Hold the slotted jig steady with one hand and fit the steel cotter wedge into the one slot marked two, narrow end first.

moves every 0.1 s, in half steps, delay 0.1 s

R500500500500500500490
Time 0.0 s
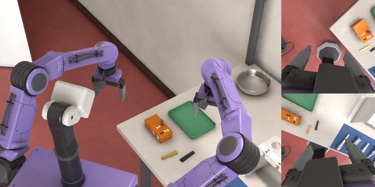C545 R552804524500600500594500467094e558748440 L461820569500600500594500467094e409740507

R491506508500496500500 L500500500500528500500
R479516522500488500491 L500500500500572500500
R462532540500478500500 L500500500500614500500
R446546559500468500490 L498500501500640500500
R433554572500462500500 L498500501500650500500
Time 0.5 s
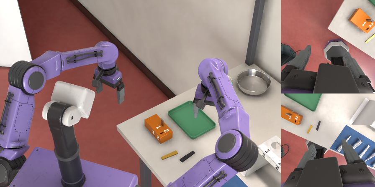C545 R549807527500600500596500473064e557748443 L461820568500600500576500435094e407741509

R426560577500458500490e476524586 L498500501500654500500
R423562579500456500500e473530588 L500500500500654500500
R421564580501456502490 L500500500500654500500
R423564582503456501500 L512510504501632494500
R423564582503456501490 L531524513502598484500
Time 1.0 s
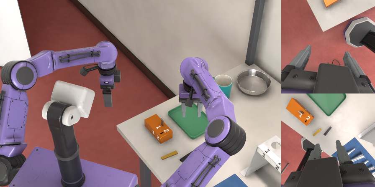C545 R536818542500600499600500500045e552752459 L461820568500600500486500401094e398745517

R423566582503454501500 L551540521500566476500e485556546
R424570581503454501500 L564552527499546470500
R426574579501454502497 L572558528496538466500
R428578576503456501500 L574562527497536463500
R435580568502458499500e446570570 L576562526496536462500
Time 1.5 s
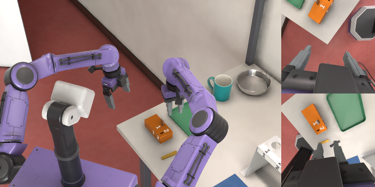C545 R521831557500600499595500530032e543761476 L471829572515599496445505417094e396755525

R443580558502460499500 L575562524496536462500
R457576544502466499500 L575562522496536462500
R473568531501472502500 L576564519496536462500
R485550517501480502500 L575566514496536462500
L573566508496536462500
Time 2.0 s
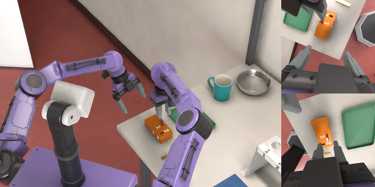C545 R512845567500600499586500551032e534773487 L485840577537592487429518432094e399771533

R497512502 L567564503497534463500
L557560498497532468500
L543546495498524475500
R500500500 L525528495
hold
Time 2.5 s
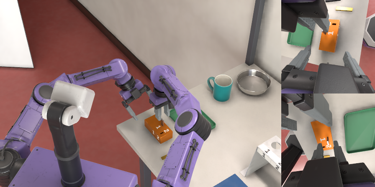C545 R512848568500600500584500554032e533775488 L496852577551582475421532448094e407789535

hold
hold
hold
R500502500 L502504499
R500512500 L509516496
R499526498500500500494 L516530492500500500495
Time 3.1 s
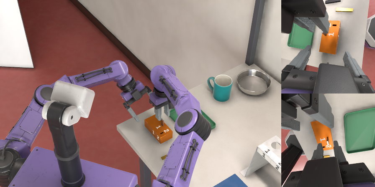C545 R512848568500600500584500554032e533776488 L497852577552581474421534449094e408791535

R499538498 L524546486
R501544497500498500492 L526552485500498500494
R501542497 L526552485
R501536497500500500496 L522542485500498500493
R499524498 L513528491
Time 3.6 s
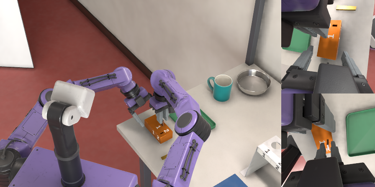C545 R512854567500600500584500555018e533778489 L501860575552581474421534448083e412796534

R499514498502500499500 L508516494
hold
hold
R500500500
R500500500500500500486 L500500500500500500460
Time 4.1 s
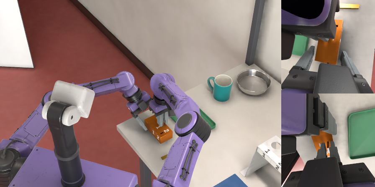C545 R511857567500600500584500555014e533779489 L503864573552581474422534448076e414798533

L500500500500500500460
L499500498500500500460
L500502500502500499490
R500500500 L500502500502500499490
R500494500 L500504500502500499490
R500486500
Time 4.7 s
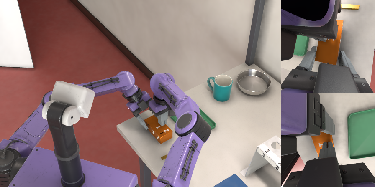C545 R511857567500600500584500555004e533779489 L503864573552581474422533448065e414798533

R500472500e505494497
R500456500
R500446500
R500440500
R500454500
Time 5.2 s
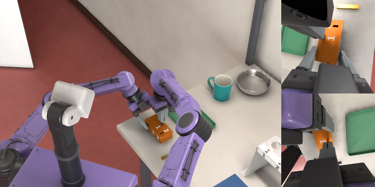C545 R511851567500600500584500555004e534777489 L503864573552581474422533448065e414798533

R500472500
hold
hold
hold
hold
R499496491500488500500
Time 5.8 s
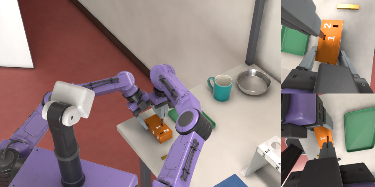C545 R511846567500600500584500555004e534774488 L503864573552581474422533448065e414798533

R498494479500476500500
R499494470500464500500
R498496465500460500500
R496500462500456500500
R496504462499456498500e534496479
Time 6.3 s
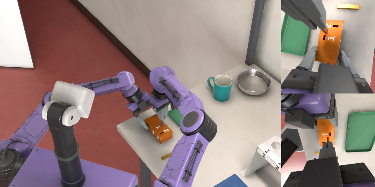C545 R511846563500600501573499569004e537772485 L503864573552581474422533448065e414798533

R498506465499460498500
R499508470499458498500
R499508481500434500500
R498504489498402501500
R499502496498376501500e522534497
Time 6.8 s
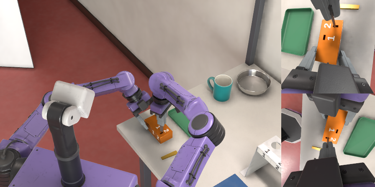C545 R511847557501600501546499589004e543772482 L503864573552581474422533448065e414798533

R499502498499362498500
R502500499499358498500
R500500500500362500500e518538498
R500500500500398500500
hold
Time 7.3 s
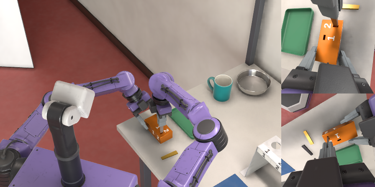C545 R510847556500600500460500592004e546778482 L503864573552581474422533448065e414798533

hold
hold
R500500500500496500500
hold
hold
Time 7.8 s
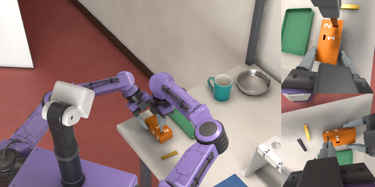C545 R511847557500600501445500583004e547781482 L503864573552581474422533448065e414798533

hold
R500504500500502500500
R501506502
R501510502
R499510503500502500500
R498512501
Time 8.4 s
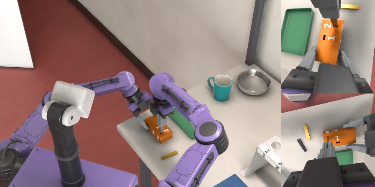C545 R511848557500600501445500583004e547781482 L503864573552581474422533447065e414798533

R498512501
R500510500
R500506500
hold
hold
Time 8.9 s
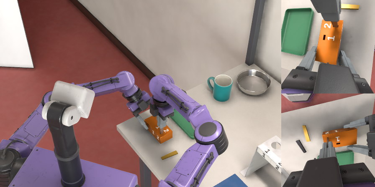C545 R511850557500600501445500584004e547782482 L503864573552581474422533447065e414798533

R500510500
R500520500
R500530500
R500532500
R500532500
R500528500
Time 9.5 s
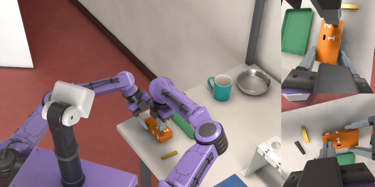C545 R511853557500600501445500584004e547783482 L503864573552581474422533447065e414798533

R500526500
R500522500
R500520500
R500516500
R500516500
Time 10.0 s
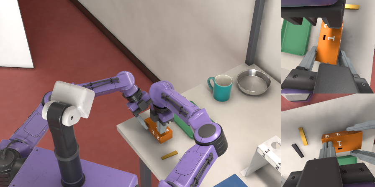C545 R511858557500600501445500584004e547785483 L503864573552581474422533447065e414798533

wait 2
R500508500
R500502500e503510501 L500506500502502499500
R500498500e501506502
R500496500
hold
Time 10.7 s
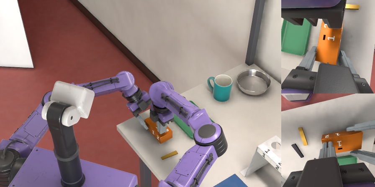C545 R511858557501600501445500584004e547786483 L503864573552582474422533447065e414798533

hold
hold
R500498500500500500526 L500506500502502499521
R501496502500500500536 L498502501
R500482500 L493486504
R500464500500500500509 L482464510
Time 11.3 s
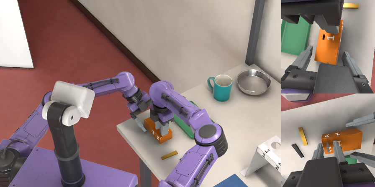C545 R511857557500600501445500584040e547786483 L503864573552582474421533448086e414798533

R499436498 L469440514
R499416498 L457422519
R499410498 L456420520
R500416500e497466492 L459426518
R500442500 L472448512
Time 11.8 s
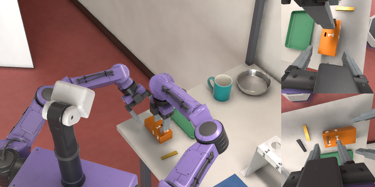C545 R511846557500600501445499584049e547780481 L497854576552581475422534448086e408791535

hold
hold
L498496501
hold
hold
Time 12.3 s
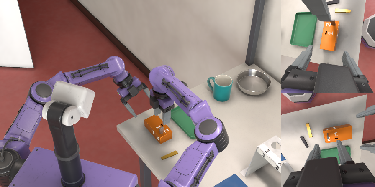C545 R511839557500600501445500584049e547777481 L494848578552581474421534448086e405788536

hold
hold
hold
hold
hold
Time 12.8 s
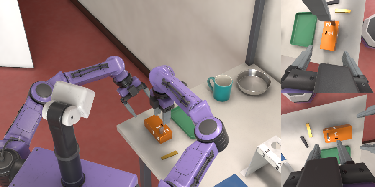C545 R511839557500600501445500584049e547777481 L494847578552581474421534448086e405788536

hold
hold
hold
hold
hold
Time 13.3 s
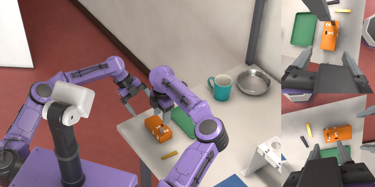C545 R511839557500600501445500584049e547777481 L494848578552581474421534448086e405788536

done
